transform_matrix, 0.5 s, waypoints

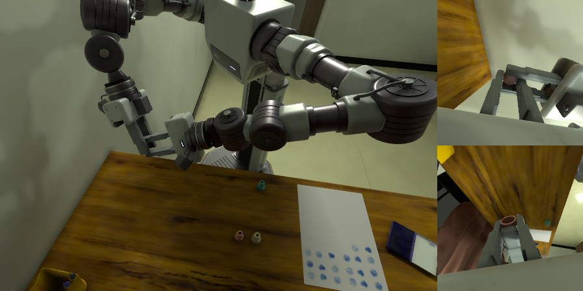R 534 243 235, 0 51 -86, -69 -62 -37, 25. L 541 230 243, 72 -59 -35, -1 -51 86, 25. Camera 606 622 671, -39 -52 -76, -82 58 2
right matrix: 0.726 -0.687 0.004 0.534 -0.592 -0.623 0.511 0.243 -0.349 -0.374 -0.859 0.235; gripper: 0.025
left matrix: 0.689 -0.006 0.725 0.541 0.619 -0.514 -0.594 0.230 0.376 0.858 -0.350 0.243; gripper: 0.025

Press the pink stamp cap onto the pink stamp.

right matrix: 0.728 -0.686 0.003 0.533 -0.590 -0.623 0.513 0.242 -0.350 -0.375 -0.859 0.236; gripper: 0.017
left matrix: 0.684 -0.001 0.729 0.541 0.625 -0.513 -0.588 0.231 0.375 0.858 -0.351 0.242; gripper: 0.040
